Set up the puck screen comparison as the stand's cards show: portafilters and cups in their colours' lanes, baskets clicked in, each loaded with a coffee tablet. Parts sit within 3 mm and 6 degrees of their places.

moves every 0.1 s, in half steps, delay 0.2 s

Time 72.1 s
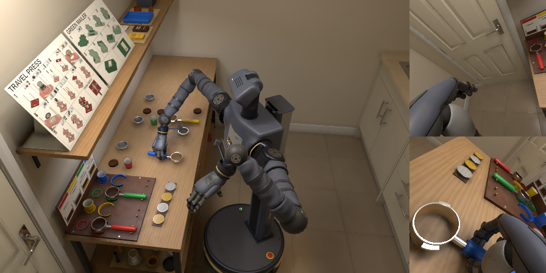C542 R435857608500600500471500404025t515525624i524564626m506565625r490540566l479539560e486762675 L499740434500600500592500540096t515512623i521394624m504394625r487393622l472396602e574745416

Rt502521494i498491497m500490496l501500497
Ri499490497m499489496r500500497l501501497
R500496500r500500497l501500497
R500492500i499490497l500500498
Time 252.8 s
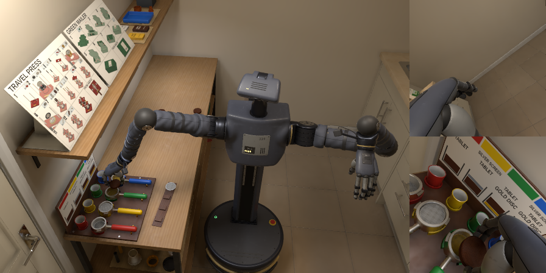C542 R379837530500600500402500479051t515513624i524579626m506578625r490542556l478542551e437719523 L636740451500600500512500599096t515512623i521394624m504394625r487393622l472396602e689745508

R478500399500464500500
R474500399498462501500
R471502397497464499500
R468504401499466498500
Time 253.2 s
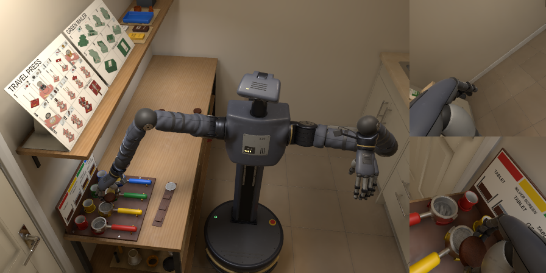C542 R376837510500600501410501456051t515513624i524579626m506578625r490542556l478542551e435721526 L636740451500600500512500599096t515512623i521394624m504394625r487393622l472396602e689745508

R470510404498468501500
R475516424499476503500
R484522453498486501500
R491520476498494501500
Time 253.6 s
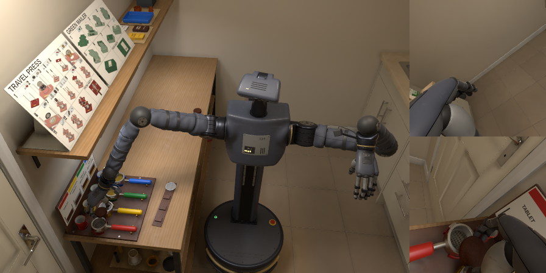C542 R369839487500600501425501434051t515513624i524579626m506578625r490542556l478542551e425733541 L636740451500600500512500599096t515512623i521394624m504394625r487393622l472396602e689745508

R497512493
hold
hold
hold
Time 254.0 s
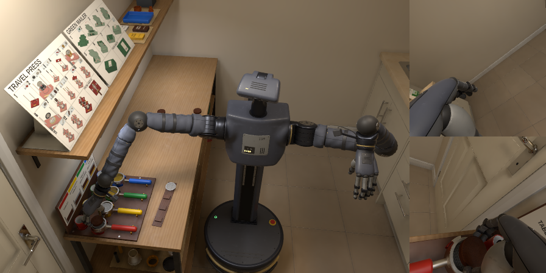C542 R367842484500600500426500432051t515513624i524579626m506578625r490542556l478542551e424738543 L636740451500600500512500599096t515512623i521394624m504394625r487393622l472396602e689745508

R503508501
R505516502
R504518500
R502516499
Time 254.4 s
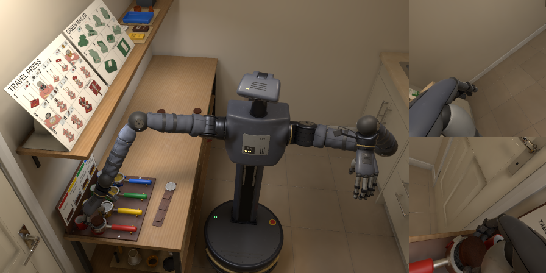C542 R368843484500600500426500432051t515513624i524579626m506578625r490542556l478542551e424738541 L636740451500600500512500599096t515512623i521394624m504394625r487393622l472396602e689745508

hold
hold
hold
hold
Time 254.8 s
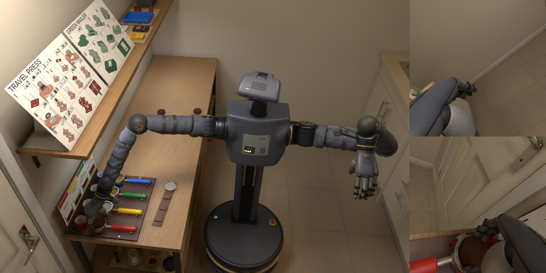C542 R368845484500600500426500432051t515513624i524579626m506578625r490542556l478542551e424739540 L636740451500600500512500599096t515512623i521394624m504394625r487393622l472396602e689745508

Rt500506500i500497500m500497500
Rt500501500i500500501m500500501
Rt500499500i500502500m500502500
Rt500498500i500503500m500503500
Rt500497500i500504500m500505500
Rt500493500i500507500m500509500r500499502l500499501
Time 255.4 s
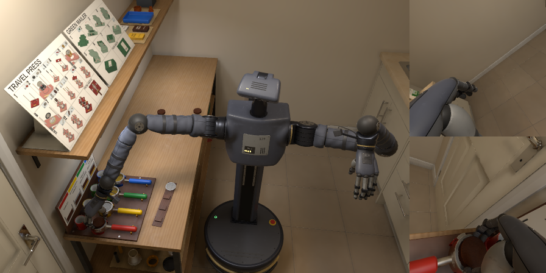C542 R368845484500600500426500432054t515511625i524581626m506579625r490542556l478542551e424739540 L636740451500600500512500599096t515512623i521394624m504394625r487393622l472396602e689745508

Rt500496500i500506499m500510500r501497503l501497503
Rm500509500r500499506l500499504
Rm500502500l501499503
Rm500499500r500500504l501499506
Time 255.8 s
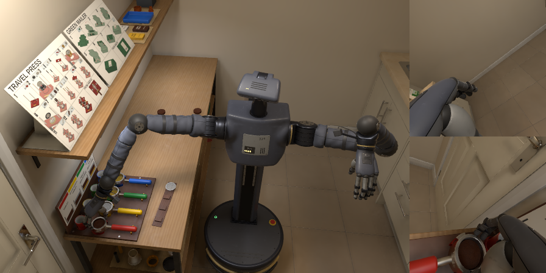C542 R368846484500600500426500432067t515506625i524587626m506588625r490540558l478540553e424739540 L636740451500600500512500599096t515512623i521394624m504394625r487393622l472396602e689745508

R500498500m500497500r500500502
Ri500499500m500498500r500500502
R500496500r500500502
R500492500r500500502
